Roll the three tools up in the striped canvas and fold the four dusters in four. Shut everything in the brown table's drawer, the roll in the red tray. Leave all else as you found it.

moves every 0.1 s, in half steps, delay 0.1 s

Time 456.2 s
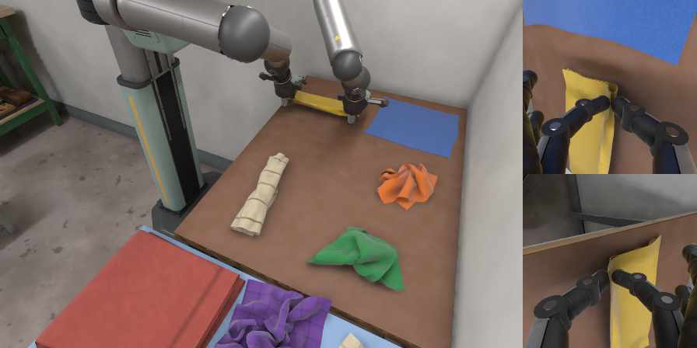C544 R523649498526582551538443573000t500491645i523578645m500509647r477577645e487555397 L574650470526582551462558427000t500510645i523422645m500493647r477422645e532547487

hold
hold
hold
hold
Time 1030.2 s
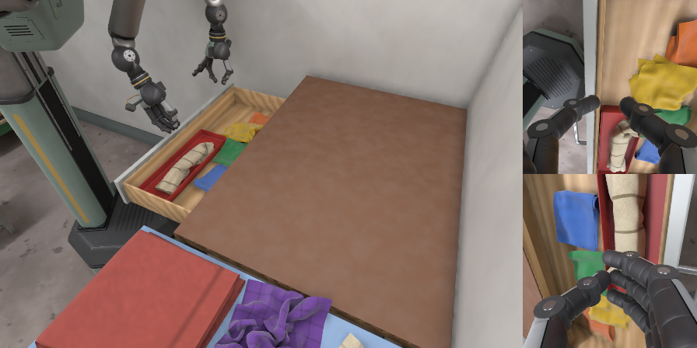C544 R420648460545587477423550540000t500492644i523502646m500506647r477502645e431531450 L452645529494599488589500454019t500519645i523397629m500482647r477399631e418539587

B466520500
Rt500502499 B476514500
B487508499
hold
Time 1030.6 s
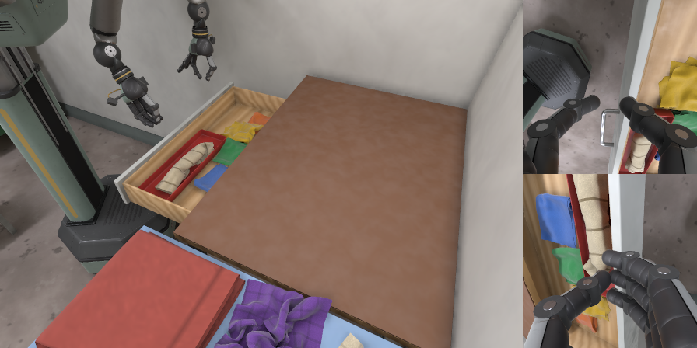C544 R406648467545586477423550540000t500492644i523502646m500506648r477502645e415531458 L438645536494599487589500454019t500519645i523397629m500482647r477399631e402539595

hold
hold
hold
hold
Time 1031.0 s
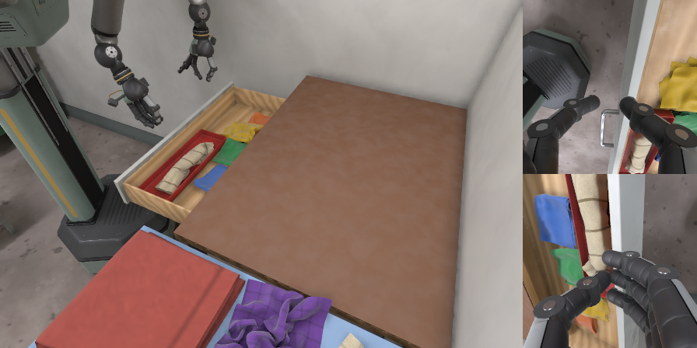C544 R407648466544587477423550540000t500492644i523502646m500506648r477502645e414531458 L439645535493599488589500454019t500519645i523397629m500482647r477399631e401539595

hold
hold
hold
R488504501499500498500
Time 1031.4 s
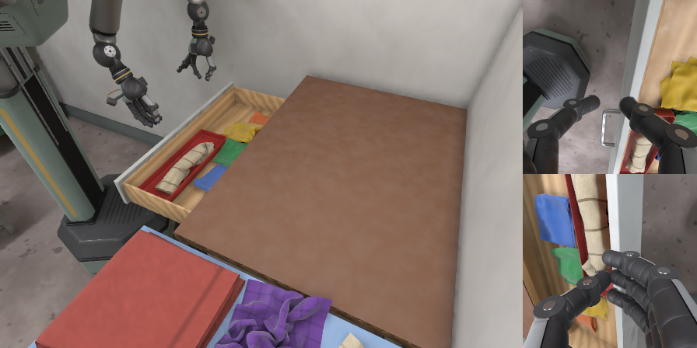C544 R406648467544587477423550540000t500492644i523502646m500506648r477502645e414531459 L438645536494599488589500454019t500519645i523397629m500482647r477399631e401539596

R474510505
R463518508497500495500
R457528509496500493500
R465540507497500495500
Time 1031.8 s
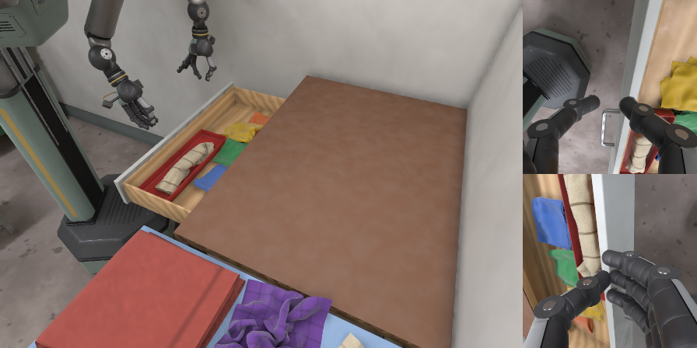C544 R400651468547585476424553539000t500492644i523502646m500506648r477502645e413536466 L438645535494599488589500454019t500519645i523397629m500482647r477399631e401539596

R477548500497500495500
R484556496
R488556495499500496500
R493554496e495568489
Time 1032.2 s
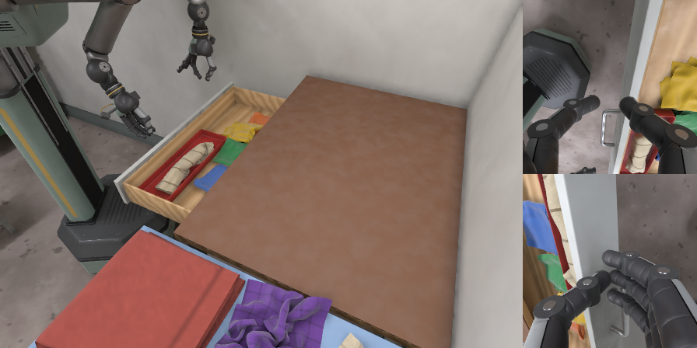C544 R396662468549583474426556538000t500492644i523502646m500506648r477502645e409550476 L438645536494599488589500454019t500519645i523397629m500482647r477399631e401539596

R499552498499500498500m500497498e503566464
R511554493e505558449
R517548487499500498500e503548448
R515538486499500498500m500497499e501540456
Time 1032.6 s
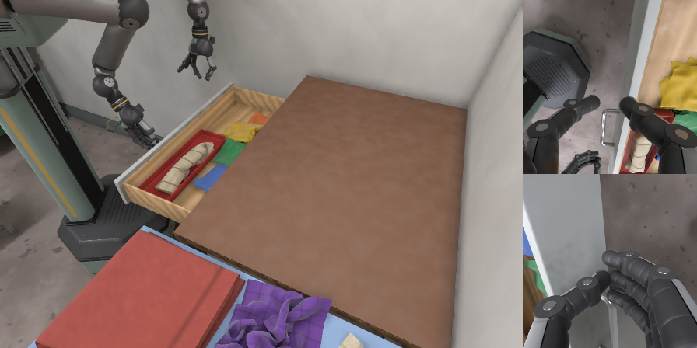C544 R398674467551582473427557538000t500492644i523502646m500507647r477502645e409564471 L438645536494599488589500454019t500519645i523397629m500482647r477399631e401539596

R510524489499498498500e500524469
R505512495e499512482
hold
hold
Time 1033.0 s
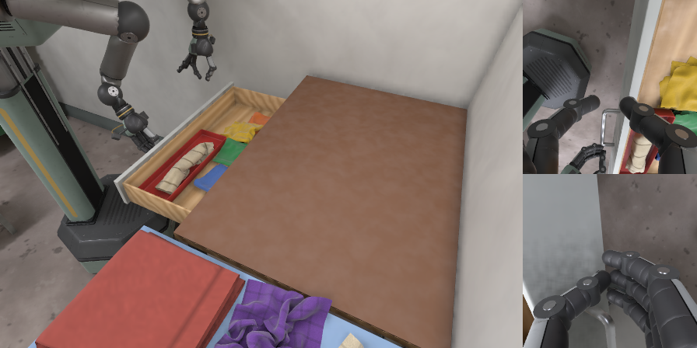C544 R400679465552581473428558537000t500492644i523502646m500507647r477502645e409570465 L438645535494599488589500454019t500519645i523397629m500482647r477399631e401539596

hold
hold
R501498498
R503498495499500498500
R505498495
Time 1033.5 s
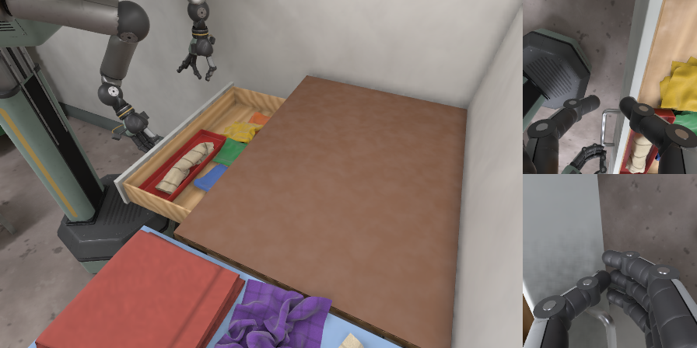C544 R400679465552581473428558537000t500492644i523502646m500507647r477502645e409570465 L438645535494599488589500454019t500519645i523397629m500482647r477399631e401539596

R507500494
R509498494
R509498494
R509498494499500498500m500495498
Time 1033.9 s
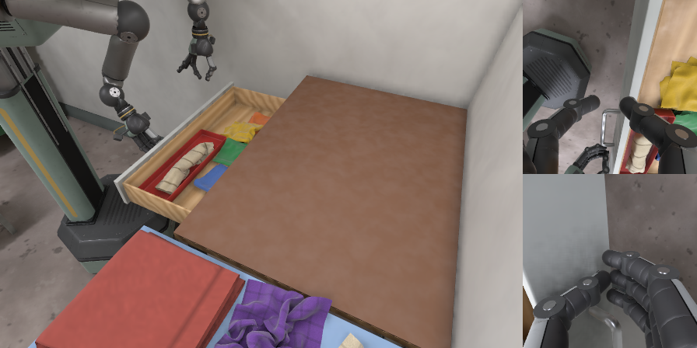C544 R402679464552581473428559537000t500492644i523502646m500507647r477502645e410569463 L438645535494599488589500454019t500519645i523397629m500482647r477399631e401539596

R509498494e504500484
R507498494
R506500492
R509498494m500496499
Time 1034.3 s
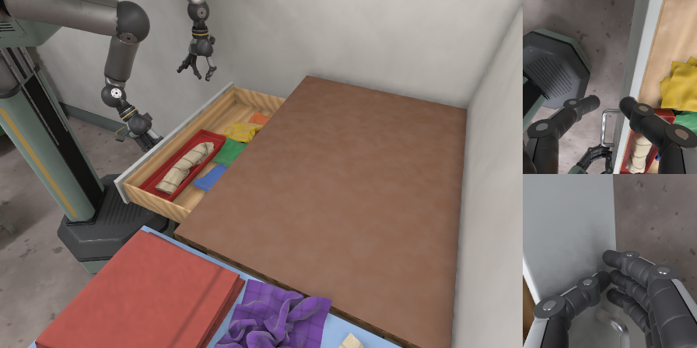C544 R404679463553580473429560537000t500492644i523502646m500506647r477502645e410569461 L438645535494599488589500454019t500519645i523397629m500482646r477399631e401539596

R512498491499502498500
R512498491
R510498491
R509498494
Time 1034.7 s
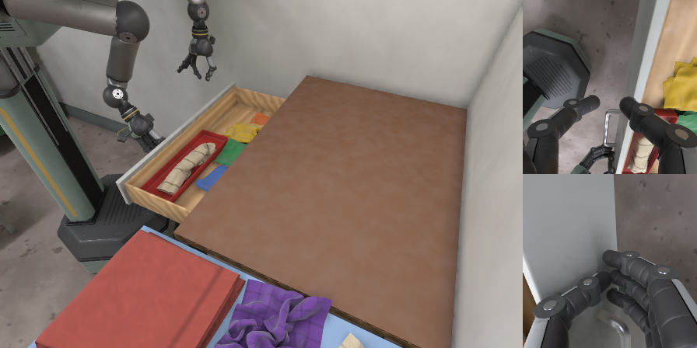C544 R406679462554580472429561537000t500493644i523502646m500507648r477502645e411569460 L438645536494599488589500454019t500519645i523397629m500482647r477399631e401539596

R505498495m500496498
hold
hold
hold
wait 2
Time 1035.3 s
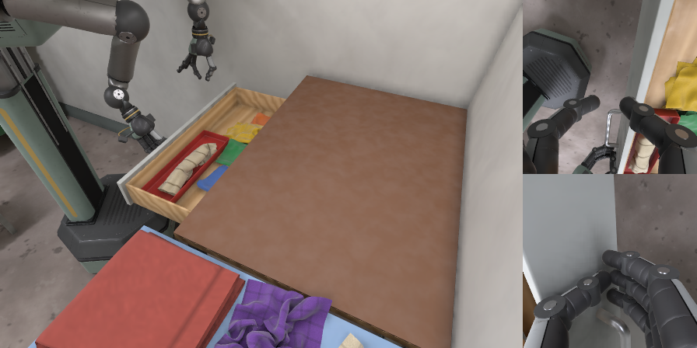C544 R407679461554580472430561537000t500493644i523502646m500507647r477502645e411568459 L438645535494599488589500454019t500519645i523397629m500482646r477399631e401539596

R508498492499500498500
R517500487e504496476
R527500483499500498500e507494465
R534500479499500496500t500501499e507492465
R538500478499500496500e507490465
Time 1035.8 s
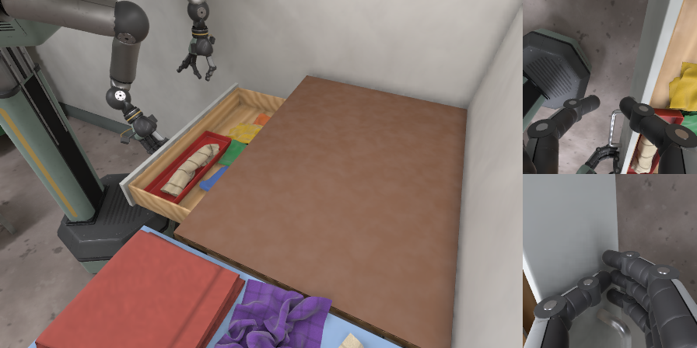C544 R411679460555578471431562536000t500493644i523502646m500507647r477502645e412568456 L438645536494599488589500454019t500519645i523397629m500482647r477399631e401539596

R537498476497500497500m500497498e507488465
R538498478497500497500t500501500m500497499e506490466
R538498478498500494500e504490468
R538498478498500494500e504490468
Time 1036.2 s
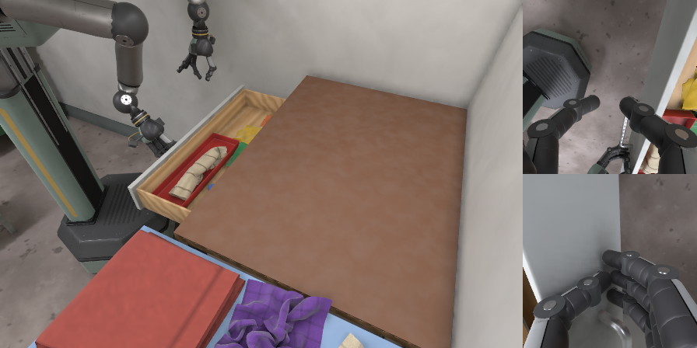C544 R419679455558576470433565535000t500493643i523502646m500507647r477502645e413567450 L438645535494599488589500454019t500519645i523397629m500482647r477399631e401539596

R538500478499500496500t500504498i500498499m500493497r500498499e504492468
R538500478497500495500t500508495i500495498m500490496r500495498e502496460
R538500478497500495500t500510495i500494498r500494498e498502453
R538500478498500494500t500506497i500497499m500491497r500497499e498502451
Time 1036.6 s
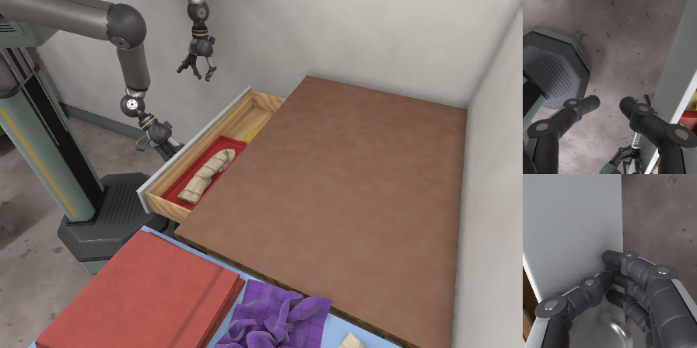C544 R427679451561573468435568534000t500496642i523500645m500508648r477501645e413566443 L438645536494599488589500454019t500519645i523397629m500482647r477399631e401539596

R538500478498500494500t500499500i500502501m500495498r500502501e498502453
R538498478497500495500i500501502m500491498r500502502e497502455
R538498478497498495500i500503502m500493498r500504502e495502456
R538498478497498495500t500500501i500502500m500493497r500502500e494500460
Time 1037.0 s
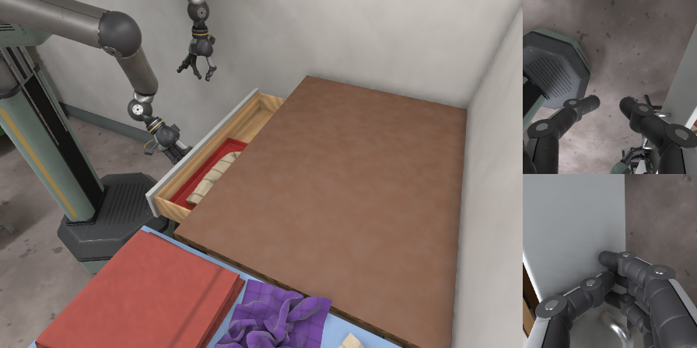C544 R435679447563570467438571533000t500497642i523499645m500509648r477499645e412568434 L438645535494599488589500454019t500519645i523397629m500482647r477399631e401539596

R538498478498500494500t500502500m500493497r500501500e495500464
R538498478498500494500t500503499i500500499m500492496r500499499e493500467
R538498478497500495500t500504499e492500469 L498498501
R538500478497500495500t500505498i500499499m500490496e493500475
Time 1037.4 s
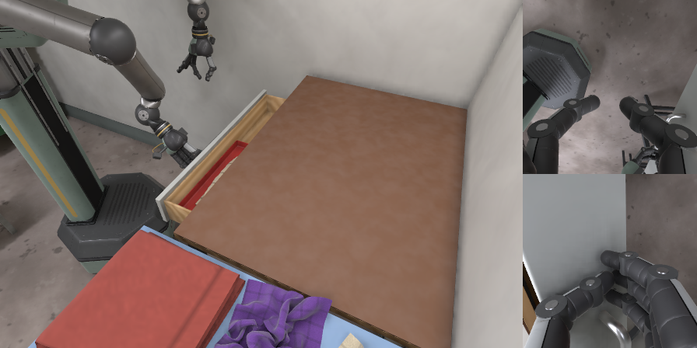C544 R443679443566567466440574531000t500496642i523500645m500508648r477501645e411568426 L438645535494599488589500454019t500519645i523397629m500482647r477399631e401539596

R538500478498500492500t500501500i500499500m500492497e494500477
R538500478498500494500t500496501i500502501m500494498r500502501e494500479
R538500478497500495500e495498483
R538498478497500495500t500498501i500501501r500501501e494500485
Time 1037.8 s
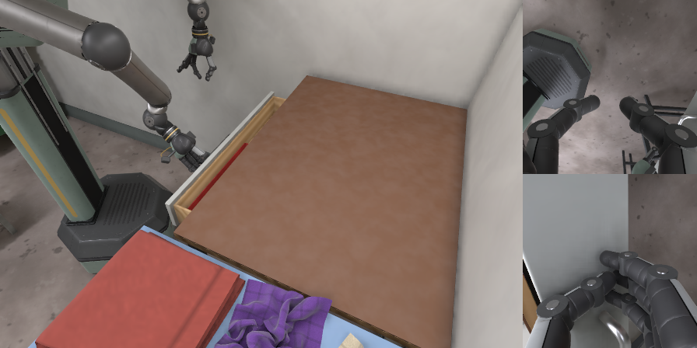C544 R451679439569564465443577529000t500497642i523500645m500509648r477500645e409569420 L438645535494599488589500454019t500519645i523397629m500482647r477399631e401539596

R536498478498500494500t500504498i500498499m500491496r500498499e496498486
R536498478498500494500t500508496i500495498m500489496r500495498e496500486
R538498478497500495500e495502489
R538500478497500495500t500506497i500494498m500486496r500495499e496504493
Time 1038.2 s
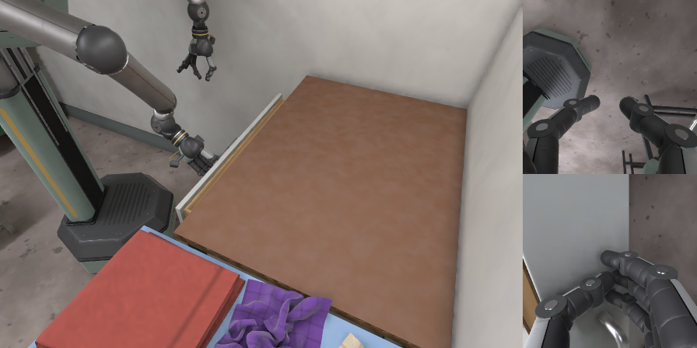C544 R459679435571560463446580528000t500497641i523500645m500509648r477499645e408569416 L438645535494599488589500454019t500519645i523397629m500482647r477399631e401539596

R538500478498500492500t500502499i500497499m500488496r500498500e496504493
R530498482498500494500t500499501i500499501m500490497r500501501e497504495
R521496486497500497500e498502499
R511496493e500502500
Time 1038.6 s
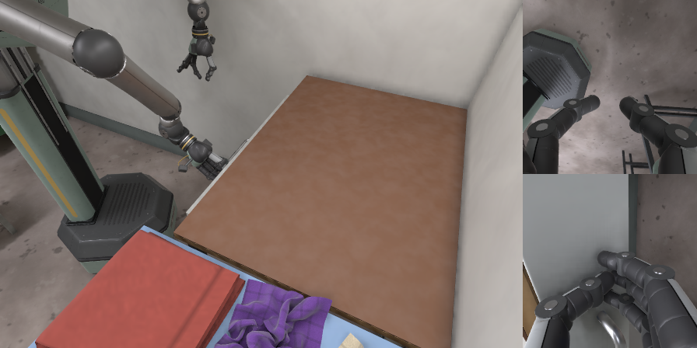C544 R466680431573557462450582526000t500496642i523498644m500507649r477497645e407570414 L438645535494599488589500454019t500519645i523397629m500482647r477399631e401539596

Rt500501500
hold
Ri500503500m500494497r500503501
Ri500500499m500490496r500500501
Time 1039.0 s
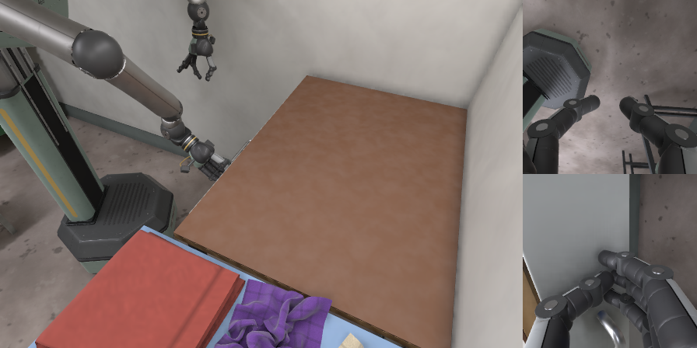C544 R468680430573556462450583526000t500495643i523499645m500508649r477500645e407570414 L438645535494599488589500454019t500519645i523397629m500482647r477399631e401539596

Ri500503500m500494497r500502500
Rt500502500i500501500m500493497
R501498498t500503499m500493496r500500499
R505498497t500504499m500492496e498502499
R507500496t500504498i500499499m500491495r500499499e497504495
R509500494t500504499i500496499m500488496r500497499e497504495
R509500494t500500501i500498500m500489497r500499500e497504495
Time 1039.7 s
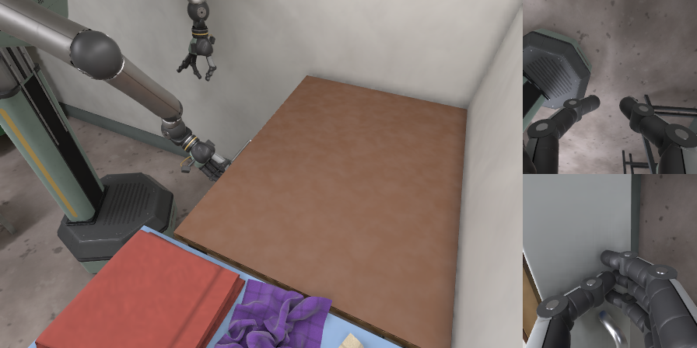C544 R469680429573556462450583526000t500497642i523500645m500509648r477500645e406570413 L438645535494599488589500454019t500519645i523397629m500482647r477399631e401539596

R509498494e497504495
R509498494e497504495
R509498494t500498501i500504501m500494497r500503501e497504495
R509498494e497504495
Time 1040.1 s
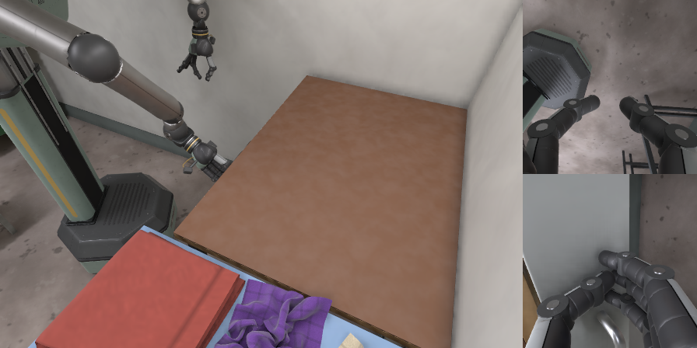C544 R470680429573556462450583526000t500496643i523498645m500508649r477499645e406571411 L438645535494599488589500454019t500519645i523397629m500482647r477399631e401539596

R509498494t500499501e497504495
R509498494t500502499i500500499m500492496r500500499e497504495
R509498494t500503499i500498499m500491496r500499500e495506497
R509498494t500504498i500497499m500490496r500498499e498504499
